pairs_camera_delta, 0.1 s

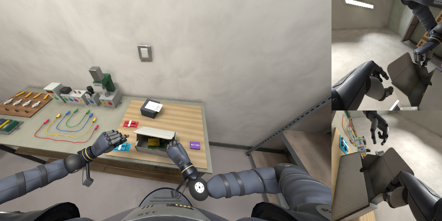R 32 173 575, -4 -28 96, -69 -69 -23, 0, tips 12 40 123, 17 52 124, 7 45 63, -10 43 56, -22 41 51. L -196 136 535, 70 -17 70, -46 65 61, 11, tips 15 -28 124, 15 -65 125, 6 -44 75, -10 -40 66, -21 -39 60. Base. Head 0 49. Camera 685, 0 -66 -75

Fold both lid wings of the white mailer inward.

R: position x=+0 y=+0 z=+1 thumb thumb_x=+5 thumb_y=+9 thumb_z=-3 index index_x=+2 index_y=-10 index_z=-4 middle middle_x=+0 middle_y=+0 middle_z=+0 ring ring_x=+0 ring_y=+0 ring_z=+0 little little_x=+1 little_y=+0 little_z=+1 | L: position x=-2 y=-13 z=-4 rotation rx=-4.6 ry=+6.2 rz=-4.2 grip=-1 thumb thumb_x=+0 thumb_y=+0 thumb_z=+0 index index_x=+0 index_y=+0 index_z=+0 middle middle_x=+0 middle_y=+1 middle_z=-1 ring ring_x=+0 ring_y=+0 ring_z=+0 little little_x=-1 little_y=+0 little_z=+0 | head pan=+0.2 tilt=-0.1
